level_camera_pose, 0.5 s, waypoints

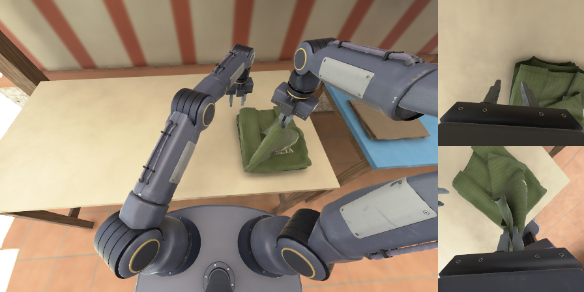R 208 447 359, 0 100 0, 75 0 -66, 6. L 81 586 584, 0 100 0, 99 0 12, 44. Base. Camera 733, 0 86 52, 100 0 0
R552612340500600500575500434006 L520646396500600500599500512044 B500500500

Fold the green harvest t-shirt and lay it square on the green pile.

R552612340499600500575500434007 L528658398501600500600499507044
